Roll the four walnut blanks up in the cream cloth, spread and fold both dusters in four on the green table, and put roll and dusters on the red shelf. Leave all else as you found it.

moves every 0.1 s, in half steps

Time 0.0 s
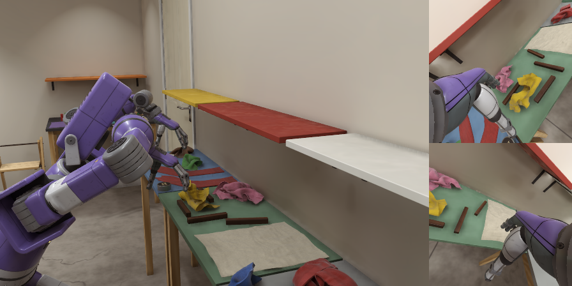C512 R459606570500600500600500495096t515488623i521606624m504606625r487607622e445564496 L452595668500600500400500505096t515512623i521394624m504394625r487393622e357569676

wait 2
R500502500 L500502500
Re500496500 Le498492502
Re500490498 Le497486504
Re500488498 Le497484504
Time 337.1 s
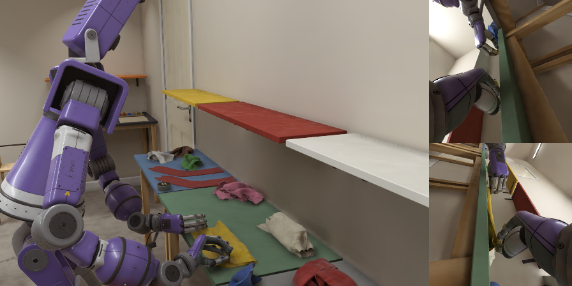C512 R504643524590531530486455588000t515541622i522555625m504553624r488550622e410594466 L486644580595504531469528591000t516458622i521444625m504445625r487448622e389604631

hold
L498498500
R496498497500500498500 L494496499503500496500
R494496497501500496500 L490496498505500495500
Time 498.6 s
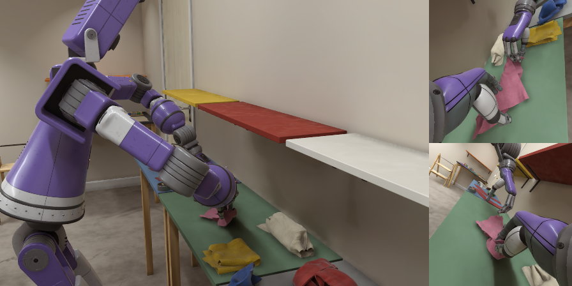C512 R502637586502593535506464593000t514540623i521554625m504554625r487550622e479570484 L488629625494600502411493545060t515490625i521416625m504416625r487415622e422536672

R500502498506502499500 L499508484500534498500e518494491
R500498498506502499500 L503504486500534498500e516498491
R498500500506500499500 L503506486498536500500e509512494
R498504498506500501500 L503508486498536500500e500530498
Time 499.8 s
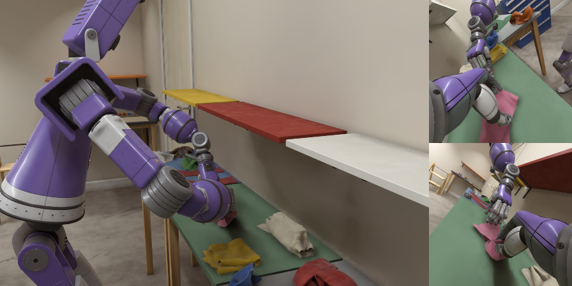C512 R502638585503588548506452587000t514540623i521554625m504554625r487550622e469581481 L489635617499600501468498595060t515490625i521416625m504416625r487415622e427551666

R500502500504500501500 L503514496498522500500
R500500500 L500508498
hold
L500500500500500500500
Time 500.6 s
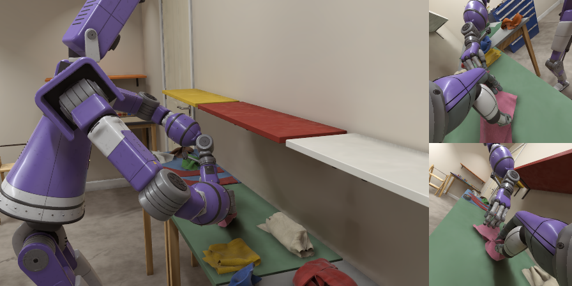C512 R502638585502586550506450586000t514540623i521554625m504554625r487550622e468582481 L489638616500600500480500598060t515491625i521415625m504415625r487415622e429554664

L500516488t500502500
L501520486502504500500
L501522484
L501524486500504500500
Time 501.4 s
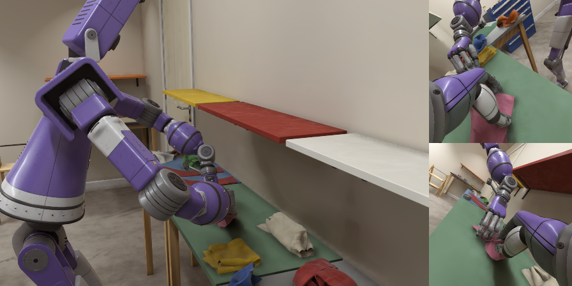C512 R502638585502586550506450586000t514540623i521554625m504554625r487550622e468582481 L489646611499600500484500599063t515492625i521414625m504414625r487413622e432560659

L500508500
hold
L500504502502500500500
Lm499499501
hold
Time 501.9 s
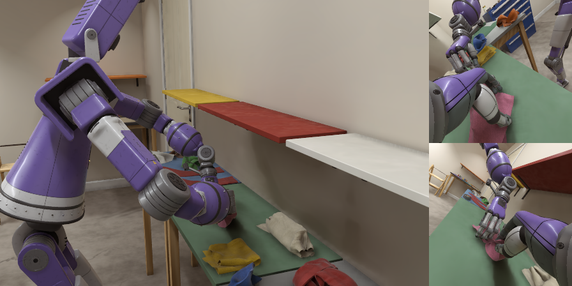C512 R502638585502586550506450586000t514540623i521554625m504554625r487550622e468582481 L490647611500600500484500599063t515492625i521414625m504414625r487413622e432560659

Lt500498500i500503500m499502501r500502500
Lt500492500i500509501m500508501r500508500
Lt500489500i500513500m500512500r500512500
Lt500489500i500512500m500512500r500512500
Lt500490500i500512500m500512500r500512500
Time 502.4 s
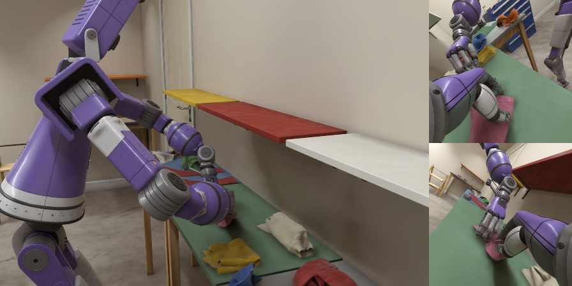C512 R502638585502586550506450586000t514540623i521554625m504554625r487550622e468582481 L490647611500600500484500599043t515483625i521426625m504424625r487424622e432560659

Lt500490500i500505500m500506501r500506500
Lt500497500i500504500m500504501r500505500
Lt500496500m500504501
Lt500497499i500504499m500501500r500507500
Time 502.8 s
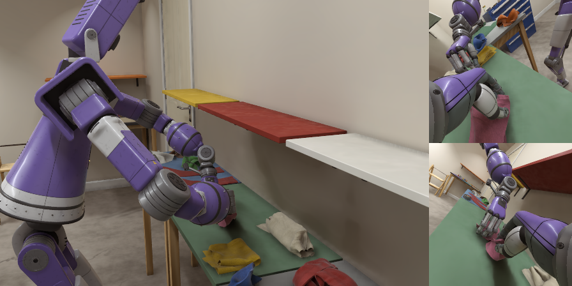C512 R502638585502586550506450586000t514540623i521554625m504554625r487550622e468582481 L490647611500600500484500599029t515476625i521432626m504430625r487432622e432560659

Lt501492498i500506499m500502499
Lt501489497i500508498m500503499r500505500
hold
L500504502500500500500r500502500
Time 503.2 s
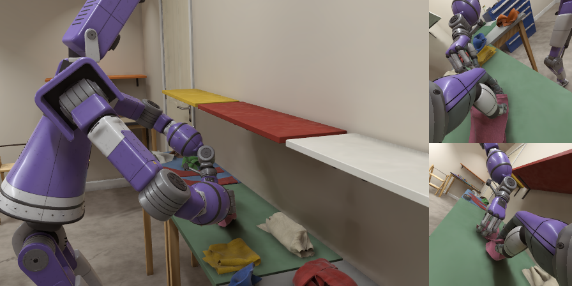C512 R502638585502586550506450586000t514540623i521554625m504554625r487550622e468582481 L490648611500600500484499599015t516467622i521440624m504434624r487438622e432560659

Lt500499500i500501500
Lt500503501i500499501r500502500
Lt500504501m500500501
Lt500504501
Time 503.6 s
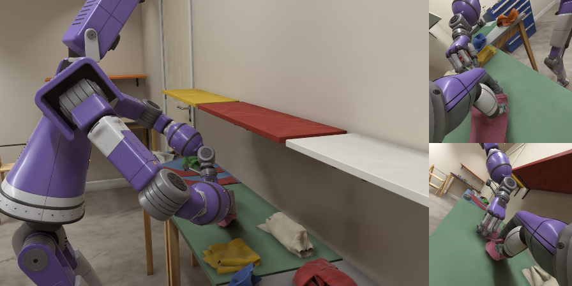C512 R502638585502586550506450586000t514540623i521554625m504554625r487550622e468582481 L490648611500600500484500599014t516466623i521440624m504435624r487440622e432560659

Lt500503501i500499500r500501499
L500504502t500503501i500499501
Lr500501500
hold
Lr500501500
hold
L500504502500500500500
Lt500501501
hold
Lt500499500m500500501
Lt500495499i500503499m500502500r500501500
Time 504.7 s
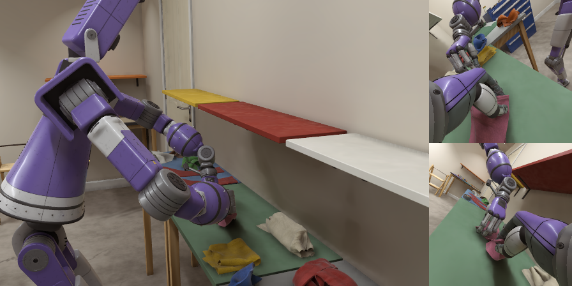C512 R502638585502586550506450586000t514540623i521554625m504554625r487550622e468582481 L490648611500600500484500599017t516469624i521439625m504435624r487442621e432561659

Lt500491498i499505498m500503500
hold
L497504504i500503499m500503500r500501500
Lt500497499i500502500
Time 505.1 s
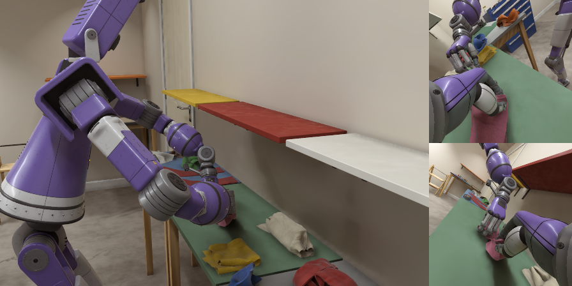C512 R502638585502586550506450586000t514540623i521554625m504554625r487550622e468582481 L490648611500600500484500599005t516461622i520444624m504438624r487443621e432561659

L499504504i500502500r500502500
L499504504m500502500e504496499
Lt500498500i500502500
Lr500501500
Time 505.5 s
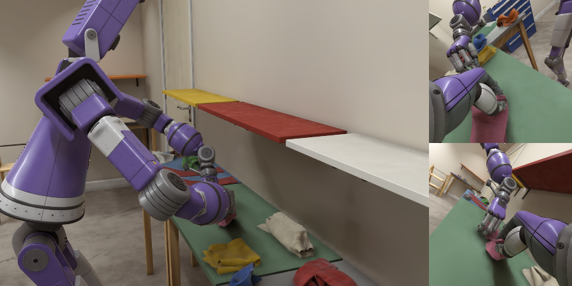C512 R502638585502586550506450586000t514540623i521554625m504554625r487550622e468582481 L490648612500600500484500599003t515461622i521446624m504439624r487444621e432560659

Lm500502500r500501500
Lt500497499i500503499r500502500
Lm500503500
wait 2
L497502506
R500500500498500500500 L497498506t500496499r500501500
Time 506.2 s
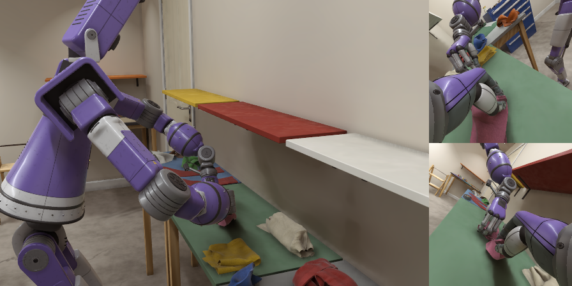C512 R502638585502586550506450586000t514540623i521554625m504554625r487551622e468582481 L490648612500600500484500599002t515460622i521446624m504441624r487446622e432560659

R500498500496500499500 L497494506
R500498502496498499500 L499490504500498502500i500503499
R500498502496498499500 L499488504i500504499m500501500
R498498502496498501500 L497488506500498500500
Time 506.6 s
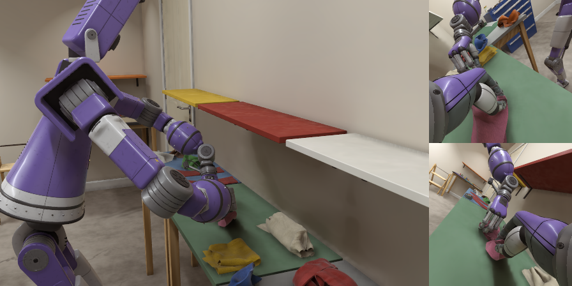C512 R502638586502588548505452587000t514540623i521554625m504554625r487550622e470580481 L490646613499600500483500599001t515460623i521446624m504442624r487447622e432559660

R498496502494498501500 L497486507m500501500r500501500
R498498502494498501500 L496486509500498500500
R499496504492498500500 L496484511t501495499m500501500
R497496504492498500500 L493486513500498500500
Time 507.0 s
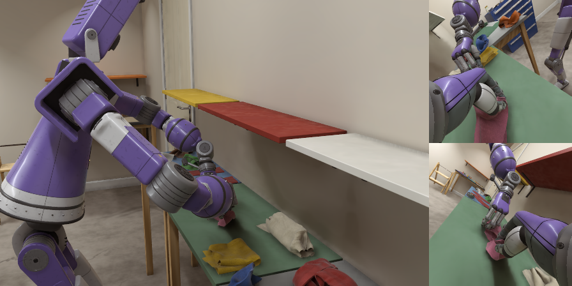C512 R501637586501590544504456590000t514540623i521554625m504554625r487550622e473577482 L489643615500600500482500598001t515460623i521446625m504443624r487448622e430557663

R497494504490498500500 L493484513500496500500i500504499
R497494504490496500500 L493486517i500505499m500502500r500501500
R499492504488496500500 L493484517500498500500t500495498
R497494504488496500500 L492484519500496500500t500494498i499506498m500502499r500502500
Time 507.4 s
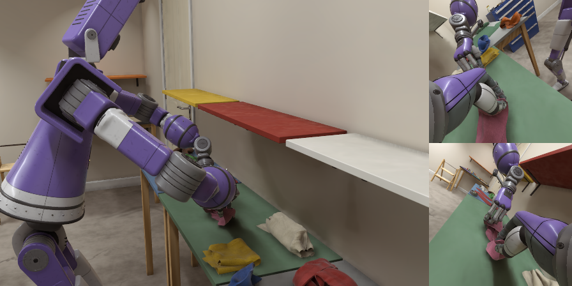C512 R501636586500593537501463593000t514540623i521554625m504554625r487550622e478571484 L487640618500600500480500598000t516460623i521446625m504444625r487448622e427555665

R497492506490498500500e530460516 L492482519m500502499
R495494505489498502500e528462515 L493484517
R500494502490498500500 L495488515500498500500
R500498500492498500500 L496492511
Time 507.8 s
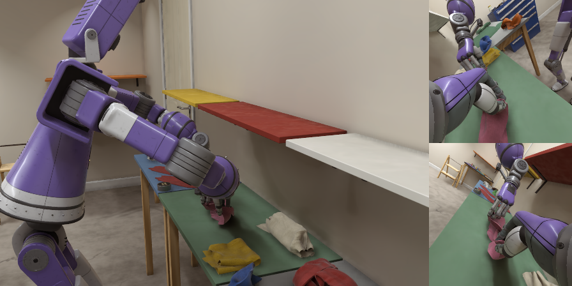C512 R500635587499595530500470595000t514540623i521554625m504554624r487551622e483563487 L486637621500600500478500598000t515460623i521446625m504444624r487450622e424552668

L497494506500498500500e499490504
hold
hold
hold
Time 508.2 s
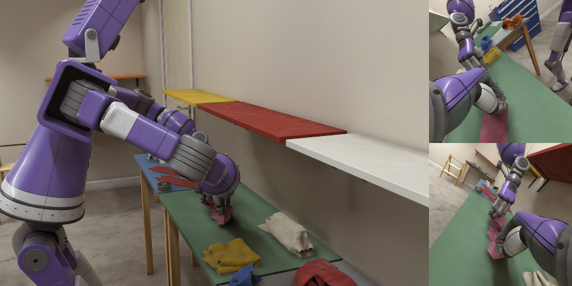C512 R500634587499596528499472596000t514540623i521554625m504554624r487552623e484562487 L486636622500600500477500597000t515460623i521446625m504443625r487450622e424551669

R498492502498500500500 L495494505500498500500
R491482502494498499500 L490484510500496500500
R487472504492498499500 L484472517500494500500
R485466505488498500500 L481466523500492502500
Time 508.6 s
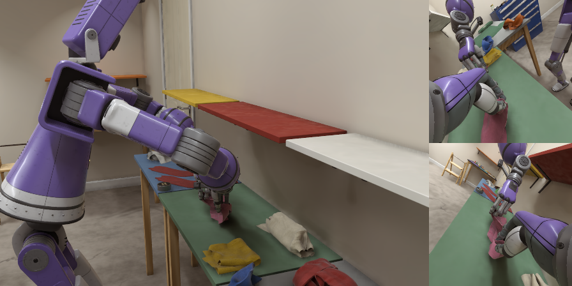C512 R499632587499597525498475597000t514540623i521554625m504554624r487552623e487557488 L484633623500600500475500597000t515460623i521446625m504443625r487450622e421549671

R483462505487498502500 L479464525500490502500
R483462503488498500500r501496498e519444516 L479464525500492500500
R483460503488498500500 L479460523500492500500
R483460505488498500500 L478460520500492500500
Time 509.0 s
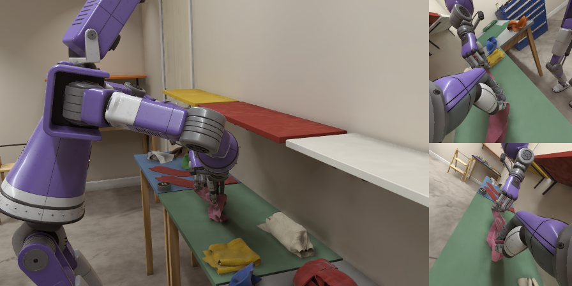C512 R495623588499599516497484599000t514540623i521554625m504554624r488551622e491545491 L479624629500600500468500595000t515460623i521446625m504445624r487450622e413544675

R481462505490498500500 L478462518500492500500
R481460505490498500500 L480460519500492500500e467472514
R481460503490498500500 L480458519500490500500
R483462503492498500500 L478460518500490502500
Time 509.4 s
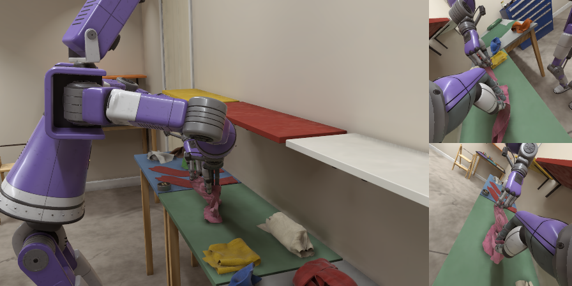C512 R491615589499600508495491599000t514540623i521554625m504554624r488553623e492539493 L475616633501600500462500593000t514459623i521446625m504445624r487450622e405538678

R484462501494498501500 L477462516500492502500
R484462501494498501500 L479460516500492500500
R484462499494498501500 L481458517500492500500
R486460501494500499500 L481458517500492502500
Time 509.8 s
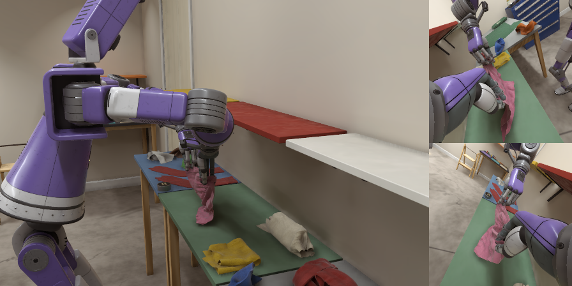C512 R488608589499600505493495600000t514540623i521554625m504554624r488555624e493534493 L471608635500600500457500590000t513457622i521445626m504445624r487450622e397535680

R486458501494500499500e502466502 L481458515500492502500
R488458500e500466502 L481458513500494500500
R488456498 L486456512502494500500
R490456498498500502500 L488454512502494500500
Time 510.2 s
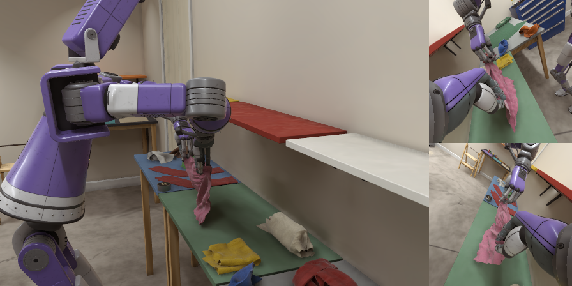C512 R484597589500600502492498600000t514540623i521553625m504554624r488555624e493528494 L467598638500600500452500588000t513455622i521444626m504445624r487450622e390532681

R493456497 L488454510500494500500
R494454499 L490454510500494502500
R494452499 L490452508500496502500
R494454501500502500500 L493454507500496500500
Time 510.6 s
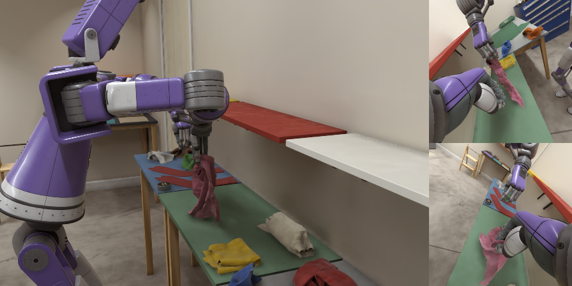C512 R482588589499600500492499600000t514540623i521553625m504554624r488550622e492523493 L465588640500600500448500586000t514456622i521447625m504445624r487450622e385530681

R494462499 L493462505500496500500t501505503i500500501m500500502r500503500
R494472499 L495474503t501502503i500503501m500502502
L498486502m500503501r500499500
R500496502 Lt501499499i500503499m500502499
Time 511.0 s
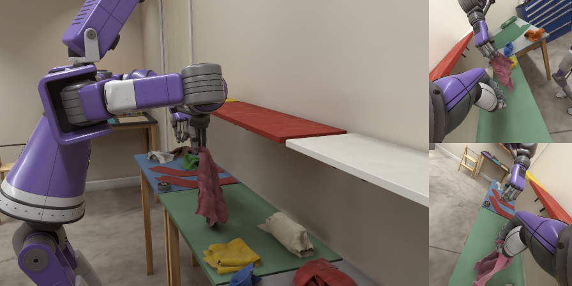C512 R481582589500600500492500600000t514540623i521553625m504554624r488549621e491520492 L464582641500600500447500585000t514459625i521448626m504447626r487452622e383529681

Lt501492498i500505498m500503499
Lt501493498
Lt501495499i500503499
hold
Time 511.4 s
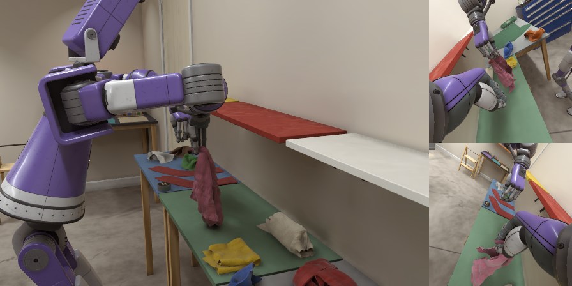C512 R481582589499600500492500600000t514540623i521553625m504554624r488549621e491520492 L464582641500600500447500585000t514458624i521449626m504449625r487450622e383529681

L500500500
hold
hold
hold
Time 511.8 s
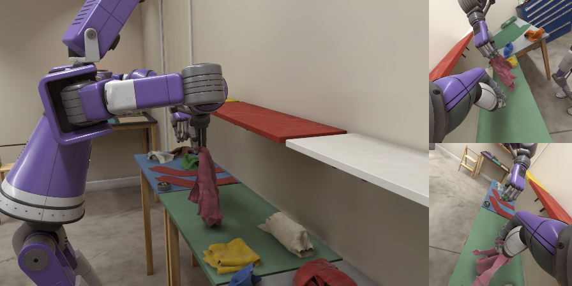C512 R481582589499600500492500600000t514540623i521553625m504554624r488549621e492520492 L464582641500600500447500585000t514458624i522448626m504449625r487449622e383529681

hold
hold
hold
hold
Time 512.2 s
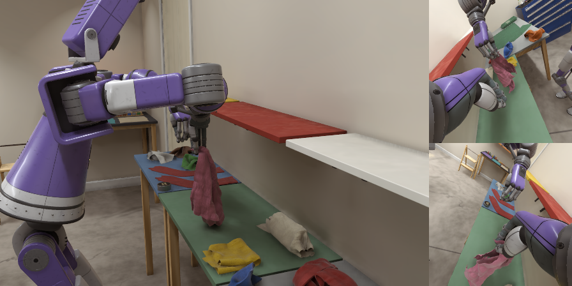C512 R481582589499600500492500600000t514540623i521553625m504554624r488549621e492520492 L464582641500600500447500585000t514458624i522448626m504449625r487449622e383529681

hold
hold
hold
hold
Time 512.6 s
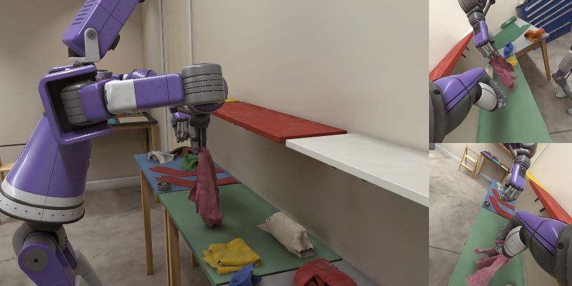C512 R481582589499600500492500600000t514540623i521553625m504554624r488549621e492520492 L464582641500600500447500585000t514458624i522448626m504449625r487449622e383529681

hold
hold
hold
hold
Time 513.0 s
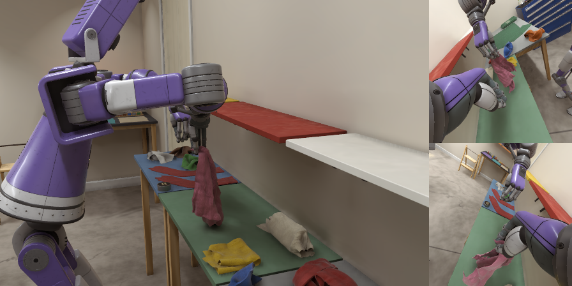C512 R481582589499600500492500600000t514540623i521553625m504554624r488549621e492520492 L464582641500600500447500585000t514458624i522448626m504449625r487449622e383529681

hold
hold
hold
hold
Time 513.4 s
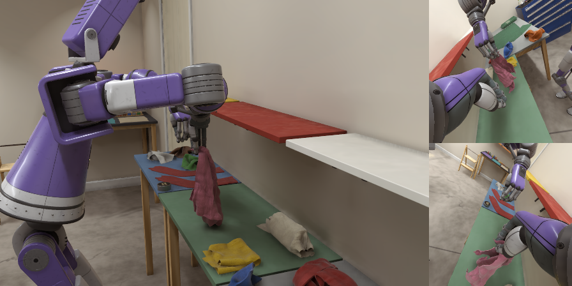C512 R481582589499600500492500600000t514540623i521553625m504554624r488549621e492520492 L464582641500600500447500585000t514458624i522448626m504449625r487449622e383529681

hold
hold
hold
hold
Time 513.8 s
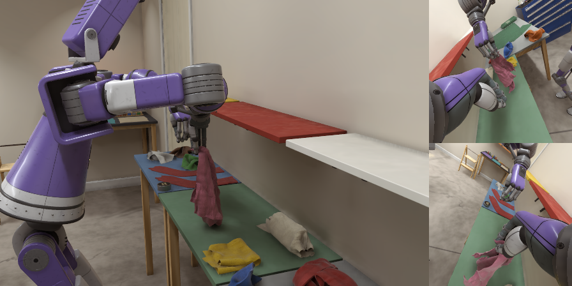C512 R481582589499600500492500600000t514540623i521553625m504554624r488549621e492520492 L464582641500600500447500585000t514458624i522448626m504449625r487449622e383529681

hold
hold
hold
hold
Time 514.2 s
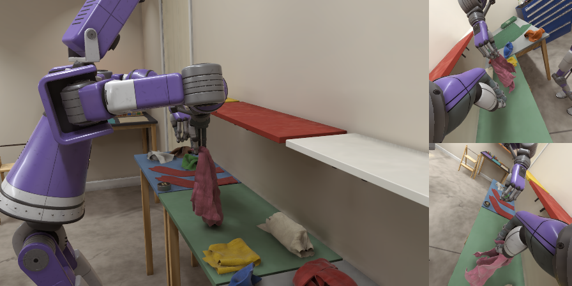C512 R481582589499600500492500600000t514540623i521553625m504554624r488549621e492520492 L464582641500600500447500585000t514458624i522448626m504449625r487449622e383529681

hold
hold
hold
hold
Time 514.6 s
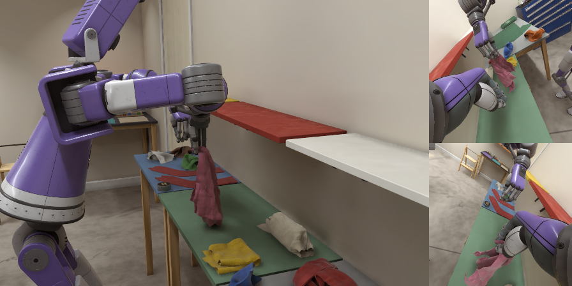C512 R481582589499600500492500600000t514540623i521553625m504554624r488549621e492520492 L464582641500600500447500585000t514458624i522448626m504449625r487449622e383529681

Lt501497498
hold
hold
hold
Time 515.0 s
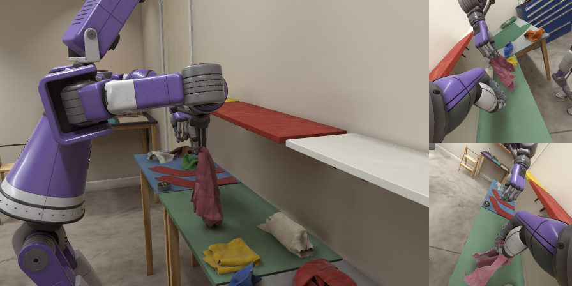C512 R481582589499600500492500600000t514540623i521553625m504554624r488549621e492520492 L464582641500600500447500585000t514458624i522449626m504449625r487449622e383529681

hold
hold
hold
hold
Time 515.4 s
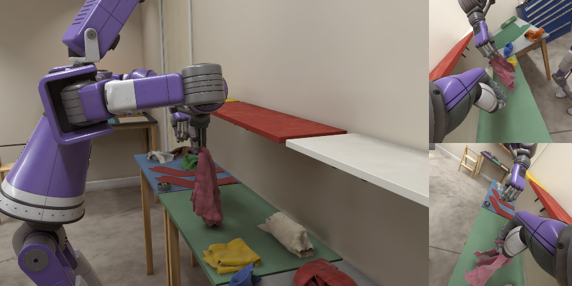C512 R481582589499600500492500600000t514540623i521553625m504554624r488549621e492520492 L464582641500600500447500585000t514458624i522449626m504449625r487449622e383529681

hold
hold
Lt501496499
hold
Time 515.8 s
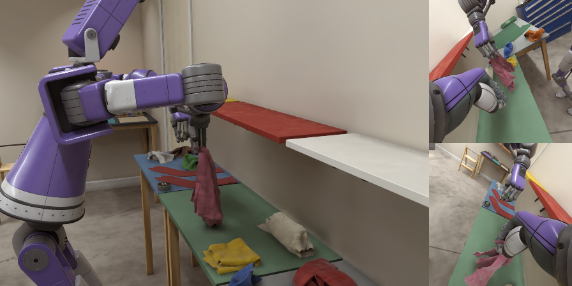C512 R481582589499600500492500600000t514540623i521553625m504554624r488549621e492520492 L464582641500600500447500585000t514458624i522449626m504449625r487449622e383529681

hold
hold
hold
hold
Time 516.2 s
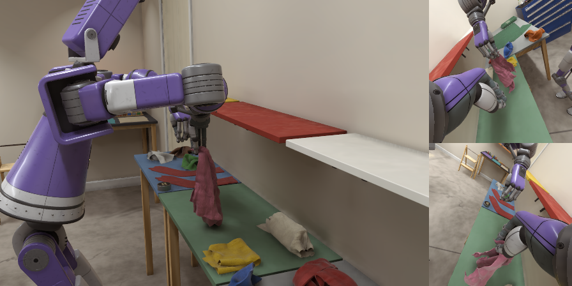C512 R481582589499600500492500600000t514540623i521553625m504554624r488549621e492520492 L464582641500600500447500585000t514458624i522449626m504449625r487449622e383529681

hold
hold
hold
hold
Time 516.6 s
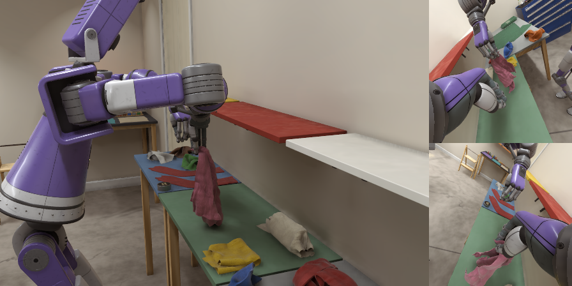C512 R481582589499600500492500600000t514540623i521553625m504554624r488549621e492520492 L464582641500600500447500585000t514458624i522449626m504449625r487449622e383529681

hold
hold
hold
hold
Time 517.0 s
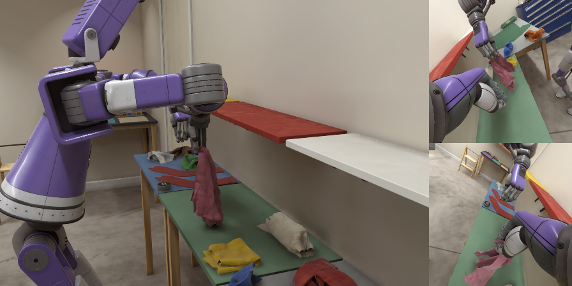C512 R481582589499600500492500600000t514540623i521553625m504554624r488549621e492520492 L464582641500600500447500585000t514458624i522449626m504449625r487449622e383529681

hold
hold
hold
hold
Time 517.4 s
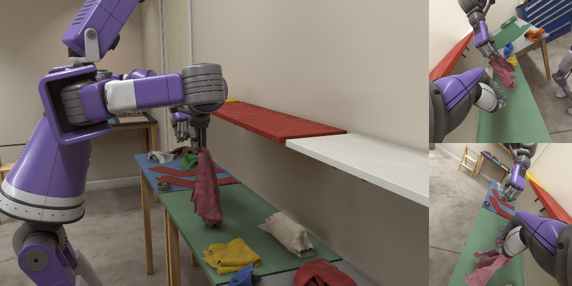C512 R481582589499600500492500600000t514540623i521553625m504554624r488549621e492520492 L464582641500600500447500585000t514458624i522449626m504449625r487449622e383529681

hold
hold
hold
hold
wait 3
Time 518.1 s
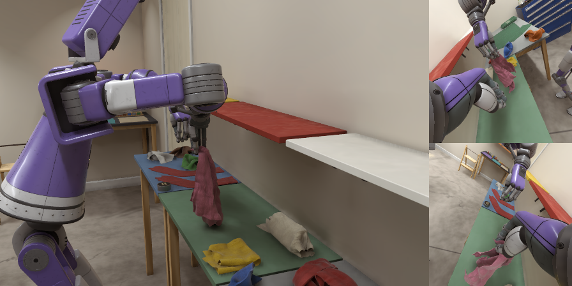C512 R481582589499600500492500600000t514540623i521553625m504554624r488549621e492520492 L464582641500600500447500585000t514458624i522449626m504449625r487449622e383529681

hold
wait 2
L499510494501502496500t501498500i500501500m500499500r500498500
L499524486503504493500t500507500i500491501m500492500r500492500
L496538477504504489500t501518501i501484501m500481501r500480501
